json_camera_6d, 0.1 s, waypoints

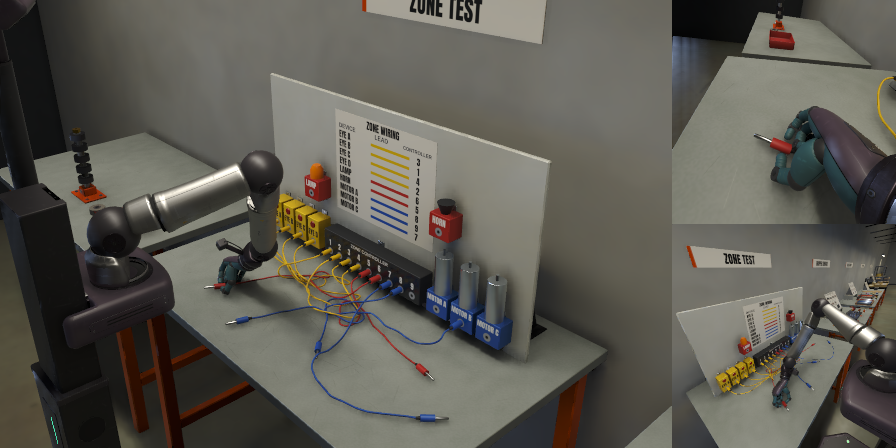R -331 187 2058, -43 86 26, -32 -42 85, 14, tips 17 27 106, 17 67 108, 6 44 74, -10 40 66, -21 39 59. Base. Camera 1077, -2 -89 -45
{"arm": {"position": [-0.331, 0.187, 2.058], "rotation": [-0.844, -0.280, -0.457, -0.321, -0.419, 0.849], "gripper": 0.014, "thumb": [0.017, 0.027, 0.106], "index": [0.017, 0.067, 0.108], "middle": [0.006, 0.044, 0.074], "ring": [-0.010, 0.040, 0.066], "little": [-0.021, 0.039, 0.059]}, "base": [0.000, 0.000, 0.000]}

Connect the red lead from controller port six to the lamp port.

{"arm": {"position": [-0.331, 0.187, 2.058], "rotation": [-0.842, -0.275, -0.463, -0.329, -0.419, 0.847], "gripper": 0.008, "thumb": [0.017, 0.032, 0.106], "index": [0.018, 0.062, 0.108], "middle": [0.006, 0.044, 0.074], "ring": [-0.010, 0.040, 0.066], "little": [-0.021, 0.040, 0.059]}, "base": [0.000, 0.000, 0.000]}
